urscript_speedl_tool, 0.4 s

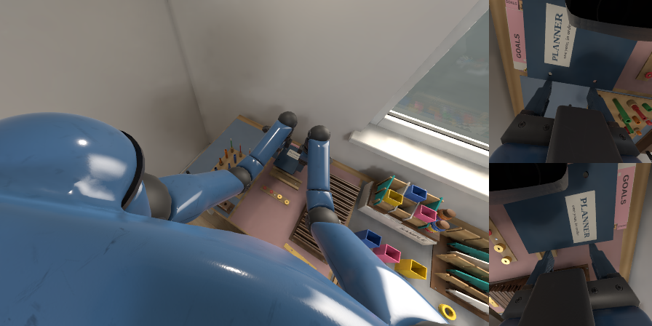R 291 704 422, 3 100 3, 57 -4 82, 70. L 178 703 500, 1 100 4, -57 4 -82, 70. Base. Camera 1555, 0 86 52, 100 0 0

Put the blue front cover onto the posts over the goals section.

speedl(in_tool([0.027, 0.112, 0.007, 0.09, -0.01, 0.02]), a=5) # right
rq_move(65) # right
speedl(in_tool([-0.027, -0.115, 0.010, -0.09, 0.01, 0.01]), a=5) # left
rq_move(65) # left
set_base([0.000, 0.000, 0.000])
